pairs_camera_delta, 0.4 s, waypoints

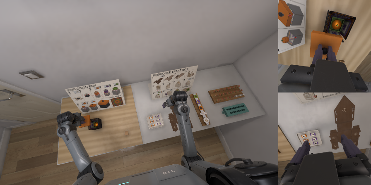R 247 101 806, 0 36 93, 98 -19 7, 94. L -456 233 815, 0 35 93, 24 91 -34, 16. Base. Camera 989, 0 -36 -93

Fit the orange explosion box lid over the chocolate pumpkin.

R: position x=+0 y=+0 z=+0 | L: position x=+68 y=+8 z=-3 rotation rx=+0.0 ry=+0.6 rz=+1.5 grip=-16 | base forward=+0 left=+0 turn_left=+0.0
